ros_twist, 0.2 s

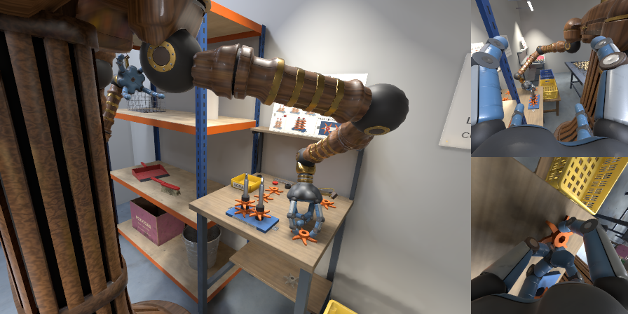R 515 -405 12, -40 -23 -89, -89 31 32, 0, tips 0 22 147, 40 -2 180, -1 34 179, 27 1 109. L 300 303 550, -6 -100 4, -74 7 67, 195, tips 0 110 179, 110 0 179, 0 -110 179, -110 0 179. Base. Camera -200 -653 495, 74 61 -28, 65 -76 4

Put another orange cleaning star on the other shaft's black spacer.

right_twist: {linear: {x: -0.005, y: 0.013, z: 0.075}, angular: {x: 0.02, y: -0.01, z: -0.09}}
right_gripper: {position: 0.000}
right_thumb: {thumb_x: 0.000, thumb_y: 0.000, thumb_z: 0.000}
right_index: {index_x: 0.000, index_y: 0.000, index_z: 0.000}
right_middle: {middle_x: 0.000, middle_y: 0.000, middle_z: 0.000}
right_ring: {ring_x: 0.000, ring_y: 0.000, ring_z: 0.000}
left_twist: {linear: {x: 0.002, y: -0.001, z: 0.000}, angular: {x: 0.00, y: 0.00, z: 0.00}}
left_gripper: {position: 0.195}
left_thumb: {thumb_x: 0.000, thumb_y: 0.000, thumb_z: 0.000}
left_index: {index_x: 0.000, index_y: 0.000, index_z: 0.000}
left_middle: {middle_x: 0.000, middle_y: 0.000, middle_z: 0.000}
left_ring: {ring_x: 0.000, ring_y: 0.000, ring_z: 0.000}
cmd_vel: {linear: {x: 0.000, y: 0.000}, angular: {z: 0.00}}
